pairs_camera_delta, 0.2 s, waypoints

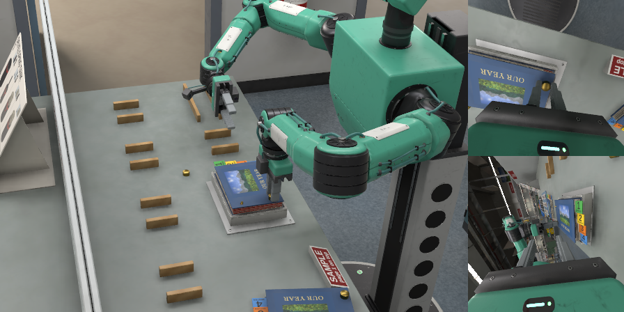R -8 -104 1948, 27 68 -68, -6 72 69, 44. L 98 94 1806, -3 83 56, 33 54 -78, 19. Base. Camera 1170, 3 -82 -57

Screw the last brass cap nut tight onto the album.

R: position x=+0 y=+0 z=+0 rotation rx=+0.1 ry=+0.6 rz=+0.5 | L: position x=+0 y=+0 z=+1 rotation rx=-1.6 ry=+44.4 rz=+30.2 grip=-19 | base forward=+0 left=+1 turn_left=+0.0
